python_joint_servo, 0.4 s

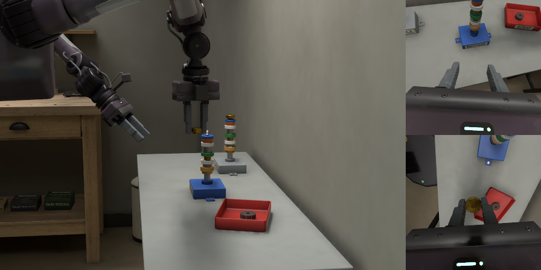R joints 112 28 -116 102 -71 15 -105, 473 -114 211, 0 0 -100, 100 -6 0, 28. L joints 88 68 -125 140 -11 -42 -90, 398 102 162, 60 -39 -70, -55 -84 0, 52. Torso joints 801. Base. Camera -101 -1484 467, 39 90 -18, 92 -40 0
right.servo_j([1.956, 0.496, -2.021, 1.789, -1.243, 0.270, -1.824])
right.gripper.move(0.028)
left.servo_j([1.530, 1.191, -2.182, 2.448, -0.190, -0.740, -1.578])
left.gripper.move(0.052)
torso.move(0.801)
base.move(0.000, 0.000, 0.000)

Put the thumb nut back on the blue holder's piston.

right.servo_j([1.980, 0.248, -2.065, 1.532, -1.199, 0.410, -2.338])
right.gripper.move(0.000)
left.servo_j([1.535, 1.214, -2.186, 2.463, -0.192, -0.738, -1.588])
